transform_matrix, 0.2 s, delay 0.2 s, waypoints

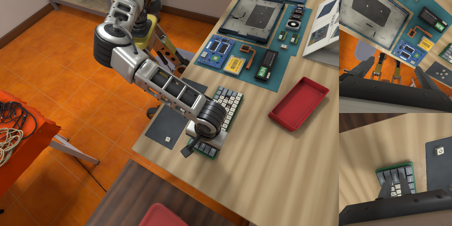R 378 -608 859, 0 0 -100, -96 29 0, 21. L 403 -14 1090, 0 0 -100, 0 -100 0, 110. Base. Camera 363 -791 1424, -20 43 -88, 97 23 -11
right matrix: -0.293 -0.956 0.000 0.378 -0.956 0.293 0.001 -0.608 -0.001 0.000 -1.000 0.859; gripper: 0.021
left matrix: 1.000 0.000 0.000 0.403 0.000 -1.000 0.000 -0.014 0.000 0.000 -1.000 1.090; gripper: 0.110
base: 0.000 0.000 0.000

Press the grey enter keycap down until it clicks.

right matrix: -0.289 -0.957 -0.001 0.378 -0.957 0.289 0.000 -0.608 0.001 0.001 -1.000 0.865; gripper: 0.000
base: 0.001 0.000 0.000
